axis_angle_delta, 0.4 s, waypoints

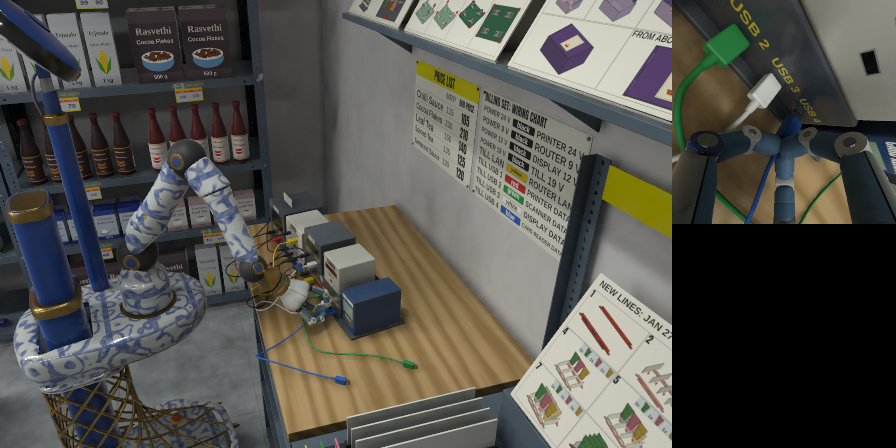R 492 -302 883, 71 -20 -68, 16 -89 43, 1, tips 0 -11 133, 5 1 131, -7 5 134. Base. Camera 6 -1402 1790, 38 80 -46, 90 -44 -2

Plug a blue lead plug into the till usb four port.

position: -0.2 -0.1 -0.1; rotation: -0.79 -0.61 0.07 1.8; gripper: 0.0; thumb: 0.0 0.6 -0.4; index: -0.6 -0.2 -0.4; middle: 0.9 -0.6 -0.7
base: 0.0 0.0 0.0
